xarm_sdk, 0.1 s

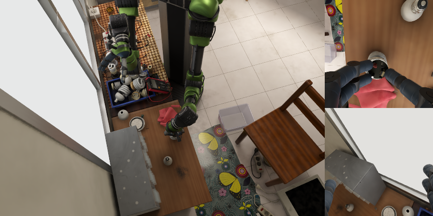R 528 -16 500, 86 1 -51, -12 -97 -21, 126, tips 0 -75 146, 12 74 147, -12 74 147. L 545 313 129, 1 0 -100, 68 -73 0, 18, tips 0 18 145, 12 -17 147, -12 -17 147. Camera 900 520 1443, -32 -24 -92, -49 87 -6
right.set_servo_cartesian([528.0, -16.4, 500.4, -157.0, -56.5, -26.4])
right.set_gripper_position(850)
right.move_thumb(0.0, -74.9, 145.6)
right.move_index(11.5, 73.7, 146.7)
right.move_middle(-11.5, 73.7, 146.7)
left.set_servo_cartesian([545.0, 312.5, 129.3, 179.9, -0.4, 43.0])
left.set_gripper_position(119)
left.move_thumb(0.0, 17.5, 145.0)
left.move_index(11.5, -17.4, 146.8)
left.move_middle(-11.5, -17.1, 146.5)

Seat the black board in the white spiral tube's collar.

right.set_servo_cartesian([528.1, -16.2, 500.3, -157.0, -56.5, -26.4])
right.move_middle(-11.5, 73.6, 146.8)
left.set_servo_cartesian([525.4, 296.2, 128.9, 180.0, 0.1, 43.0])
left.set_gripper_position(18)
left.move_thumb(0.0, 13.0, 143.7)
left.move_index(11.5, -12.4, 145.4)
left.move_middle(-11.5, -13.7, 145.6)
